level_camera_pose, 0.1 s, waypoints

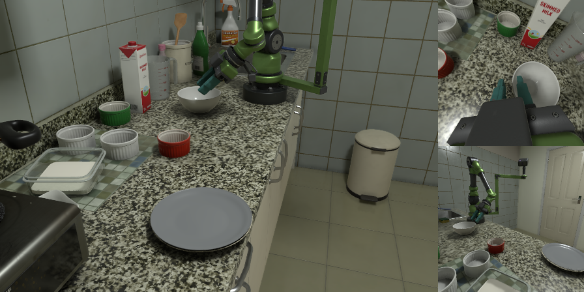R -51 359 1142, -71 70 12, -15 -31 94, 26. Camera 476, 0 45 90, 100 0 0
R487590536429570512485469594026

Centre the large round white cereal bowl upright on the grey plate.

R487596537429570511485469594026
